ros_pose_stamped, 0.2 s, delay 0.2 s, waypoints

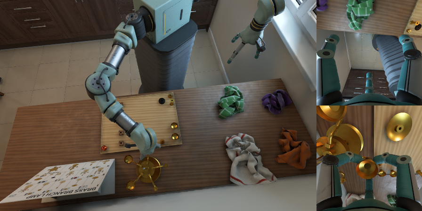R 487 -535 158, -2 -5 -100, -39 92 -4, 27, tips 0 -26 132, 17 8 132, -17 9 131. L 471 113 397, 0 0 -100, 0 -100 0, 142, tips 0 82 147, 71 -41 147, -71 -41 147. Base. Camera 623 -553 1010, -31 25 -92, 66 75 -2
right_pose: {position: {x: 0.4870, y: -0.5346, z: 0.1576}, orientation: {x: 0.200, y: -0.980, z: 0.021, w: 0.012}}
right_gripper: {position: 0.0266}
right_thumb: {thumb_x: 0.0000, thumb_y: -0.0258, thumb_z: 0.1319}
right_index: {index_x: 0.0169, index_y: 0.0084, index_z: 0.1320}
right_middle: {middle_x: -0.0167, middle_y: 0.0094, middle_z: 0.1312}
left_pose: {position: {x: 0.4713, y: 0.1126, z: 0.3966}, orientation: {x: -1.000, y: -0.001, z: 0.001, w: 0.001}}
left_gripper: {position: 0.1421}
left_thumb: {thumb_x: 0.0000, thumb_y: 0.0820, thumb_z: 0.1466}
left_index: {index_x: 0.0711, index_y: -0.0410, index_z: 0.1465}
left_middle: {middle_x: -0.0711, middle_y: -0.0411, middle_z: 0.1465}
base: {forward: 0.0000, left: 0.0000, turn_left: 0.000}

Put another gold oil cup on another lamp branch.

right_pose: {position: {x: 0.4739, y: -0.5515, z: 0.1577}, orientation: {x: 0.200, y: -0.980, z: 0.021, w: 0.013}}
right_gripper: {position: 0.0205}
right_thumb: {thumb_x: 0.0000, thumb_y: -0.0219, thumb_z: 0.1309}
right_index: {index_x: 0.0149, index_y: 0.0084, index_z: 0.1320}
right_middle: {middle_x: -0.0132, middle_y: 0.0058, middle_z: 0.1295}
left_pose: {position: {x: 0.4714, y: 0.1125, z: 0.3969}, orientation: {x: -1.000, y: -0.001, z: 0.000, w: 0.000}}
base: {forward: 0.0005, left: 0.0003, turn_left: 0.000}
